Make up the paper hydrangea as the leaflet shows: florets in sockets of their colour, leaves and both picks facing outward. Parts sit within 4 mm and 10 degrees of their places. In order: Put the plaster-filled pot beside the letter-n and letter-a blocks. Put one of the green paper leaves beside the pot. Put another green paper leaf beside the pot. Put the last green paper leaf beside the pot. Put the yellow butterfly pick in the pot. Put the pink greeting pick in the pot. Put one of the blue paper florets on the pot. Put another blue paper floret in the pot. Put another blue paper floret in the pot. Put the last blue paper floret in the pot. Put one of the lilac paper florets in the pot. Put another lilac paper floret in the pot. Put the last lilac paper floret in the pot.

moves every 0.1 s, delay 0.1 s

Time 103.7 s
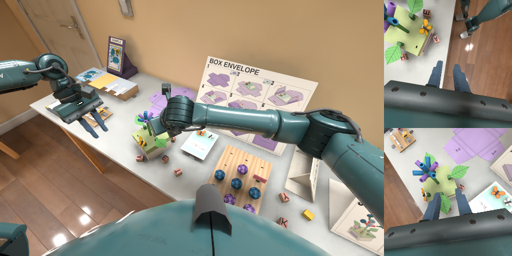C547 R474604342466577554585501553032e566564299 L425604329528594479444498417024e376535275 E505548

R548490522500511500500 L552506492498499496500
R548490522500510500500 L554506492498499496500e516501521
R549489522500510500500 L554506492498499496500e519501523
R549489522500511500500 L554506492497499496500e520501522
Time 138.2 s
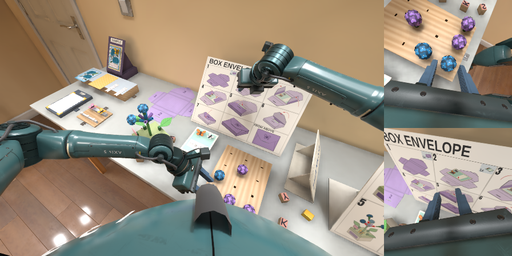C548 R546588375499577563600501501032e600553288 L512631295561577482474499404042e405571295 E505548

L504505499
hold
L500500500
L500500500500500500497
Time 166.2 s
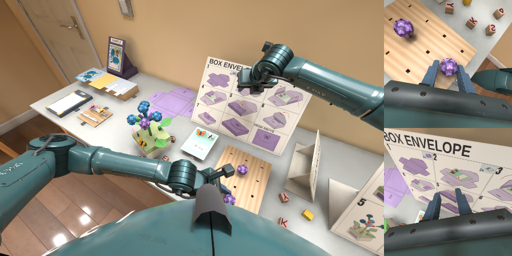C547 R546588375499577563600501501032e600553288 L527633287564577499499500400037e417581295 E505548

L500500500500500500497
hold
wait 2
L500486500500500500497
L500471500499500500496e500486509
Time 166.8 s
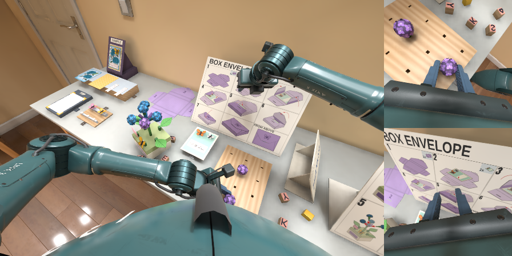C547 R546588375499577563600501501032e600553288 L527633287564577499499500400035e417581295 E505548

L499461501499499500508e499480512
L496458502499499500500
L490456506497498501500
L483458511494497502500
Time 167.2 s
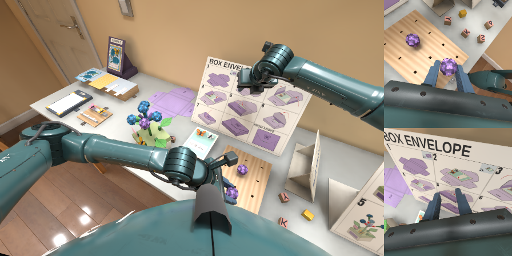C547 R546588375499577563600501501032e600553288 L526618287564577499500499400034e416574299 E505548

L476460517492495502500
L470462521491493502500
L467463522490493502500
L467464522489493502500
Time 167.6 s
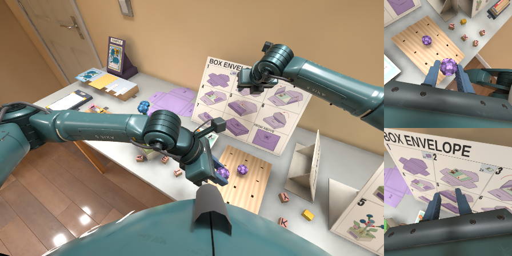C548 R546588375499577563600501501032e600553288 L516601294562579496508488401034e407562300 E505548

L466466523489492502500
L465467524489491501500
L464470526489491500500
L463474528489490498500e474486481
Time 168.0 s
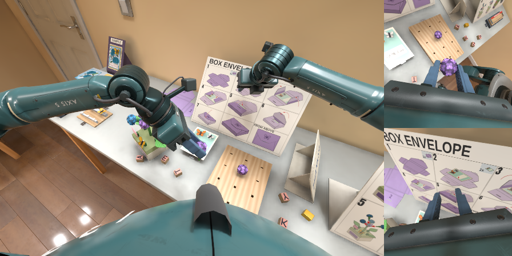C547 R546588375499577563600501501032e600553288 L501585304561579490521473406034e394553295 E505548

L461478529489489496500
L460481530490488494500
L459485531491487493500
L459490532492487492500
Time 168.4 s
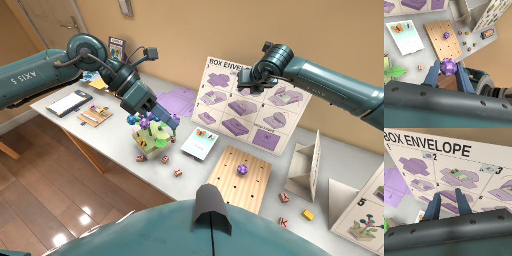C547 R546588375499577563600501501032e600553288 L484575317567574488533457416034e383548285 E505548

L458496533493486490500
L458500534494485489500
L459505534496485489500
L460511533498486489500
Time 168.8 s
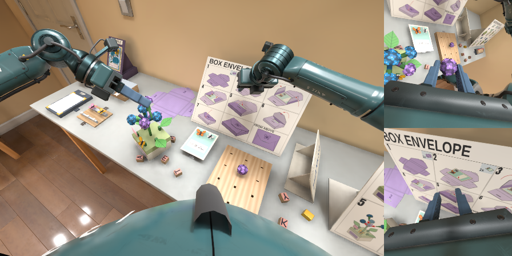C547 R546588375499577563600501501032e600553288 L466573331578562496542442430034e376549275 E505548

L461516533500485489500
L462519532502485489500
L463521532503485488500
L464522531502485488500
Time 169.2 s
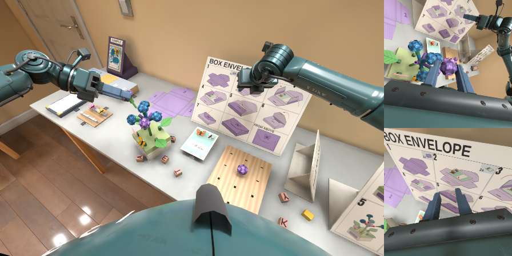C547 R546588375499577563600501501032e600553288 L449579345587548514546434440034e372552267 E505548

L475525525502487490500
L488528517502490492500
L502524507501494495500
L510517499
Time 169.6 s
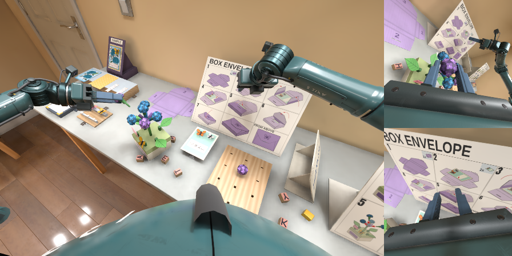C547 R546588375499577563600501501032e600553288 L438590355589534532546429447034e373558265 E505548

L509508497
L504502498500500501500
hold
L500500500
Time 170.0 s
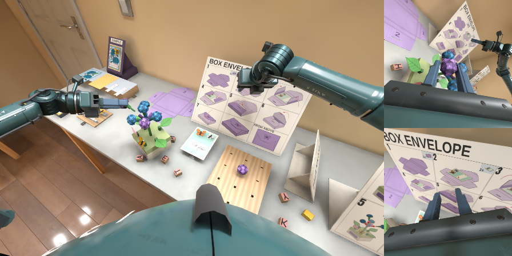C547 R546588375499577563600501501032e600553288 L441595355588532534546429447034e373560265 E505548

hold
L504503498499501500500
L507505496499502501500
L508507496e500498502
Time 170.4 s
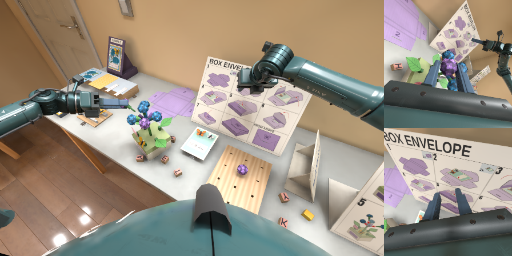C547 R546588375499577563600501501032e600553288 L441595355588533533546428448034e373560265 E505548

L507507497
L507506497
L508508497499500500500
L508508497
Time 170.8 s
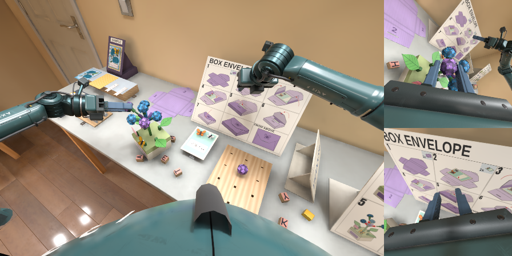C547 R546588375499577563600501501032e600553288 L445597353589534532546429447034e373560266 E505548

L506506498
L503503499
L501501500
hold
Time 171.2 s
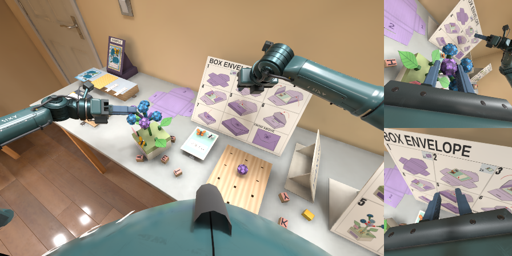C547 R546588375499577563600501501032e600553288 L447600352589534532546428448034e374561266 E505548

hold
L500500500500500500512
hold
hold
L500500500
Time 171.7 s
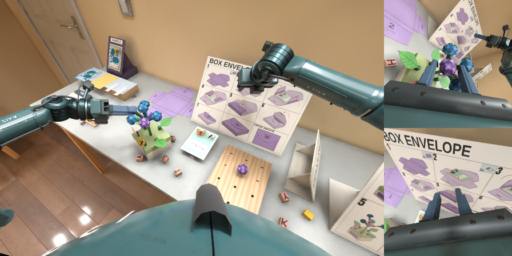C547 R546588375499577563600501501032e600553288 L447600352589534532546428448046e374561266 E505548

R500504493500497500514 L494496500
R499511480500493500500 L484490499
R499518467500489500500 L473484500
R499523457500486500500 L466482502500499500500
